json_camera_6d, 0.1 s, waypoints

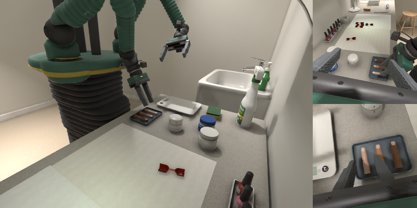R -41 -10 785, 39 91 13, -51 33 -79, 42. L 80 -236 767, -29 77 -57, -88 3 48, 110. Camera 379, 4 -91 -41
{"right": {"position": [-0.041, -0.010, 0.785], "rotation": [0.765, -0.242, -0.597, -0.512, 0.333, -0.792], "gripper": 0.042}, "left": {"position": [0.080, -0.236, 0.767], "rotation": [-0.383, -0.635, -0.670, -0.878, 0.025, 0.478], "gripper": 0.110}}

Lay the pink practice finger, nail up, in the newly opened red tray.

{"right": {"position": [-0.039, -0.004, 0.786], "rotation": [0.769, -0.237, -0.593, -0.507, 0.337, -0.793], "gripper": 0.039}, "left": {"position": [0.079, -0.236, 0.767], "rotation": [-0.384, -0.635, -0.670, -0.878, 0.026, 0.479], "gripper": 0.110}}
